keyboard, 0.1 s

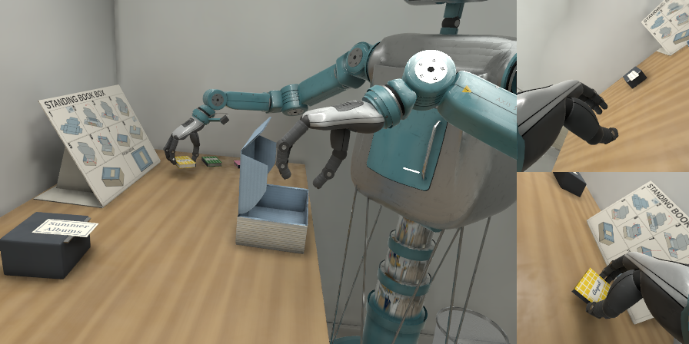R -213 378 1192, -1 100 0, -87 -1 -50, 51, tips 15 14 124, 22 79 126, 4 80 125. L 84 184 555, -31 95 -4, 94 31 14, 42, tips 15 -18 124, 21 -76 125, 4 -75 126. Base. Camera 439, 3 32 95, 100 -8 0

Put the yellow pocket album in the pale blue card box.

R> d5 r14 s14 k1 q1 j1 x15
